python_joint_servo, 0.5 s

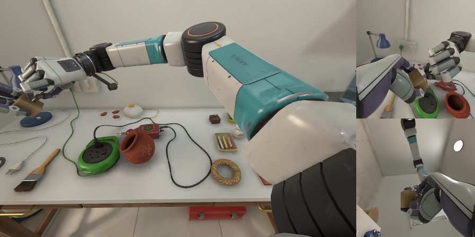R joints 114 35 -114 68 12 70 38, 622 -38 1039, 31 79 -53, -68 58 46, 10, tips 17 27 104, 17 68 105, 6 36 87, -8 31 78, -18 32 70. L joints 115 37 -104 88 -55 33 -146, 626 -19 1024, -23 -68 -70, -94 33 -2, 39, tips 16 -18 122, 21 -73 123, 4 -72 123, -12 -65 119, -28 -67 108. Torso joints 278. Camera 140 -63 1201, 57 -59 -58, -72 -70 0
right.servo_j([1.987, 0.614, -1.990, 1.180, 0.205, 1.219, 0.658])
right.gripper.move(0.010)
right.move_thumb(0.017, 0.027, 0.104)
right.move_index(0.017, 0.068, 0.105)
right.move_middle(0.006, 0.036, 0.087)
right.move_ring(-0.008, 0.031, 0.078)
right.move_little(-0.018, 0.032, 0.070)
left.servo_j([2.014, 0.642, -1.808, 1.536, -0.968, 0.574, -2.554])
left.gripper.move(0.039)
left.move_thumb(0.016, -0.018, 0.122)
left.move_index(0.021, -0.073, 0.123)
left.move_middle(0.004, -0.072, 0.123)
left.move_ring(-0.012, -0.065, 0.119)
left.move_little(-0.028, -0.067, 0.108)
torso.move(0.278)

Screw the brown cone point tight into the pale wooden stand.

right.servo_j([2.042, 0.492, -1.988, 1.023, -0.056, 1.452, 0.336])
right.move_thumb(0.017, 0.027, 0.105)
right.move_index(0.018, 0.068, 0.106)
right.move_middle(0.006, 0.036, 0.086)
right.move_ring(-0.008, 0.031, 0.077)
left.servo_j([2.013, 0.642, -1.807, 1.535, -0.967, 0.575, -2.555])
left.gripper.move(0.024)
left.move_thumb(0.019, -0.056, 0.108)
left.move_index(0.021, -0.049, 0.117)
left.move_middle(0.005, -0.057, 0.118)
left.move_little(-0.028, -0.066, 0.108)
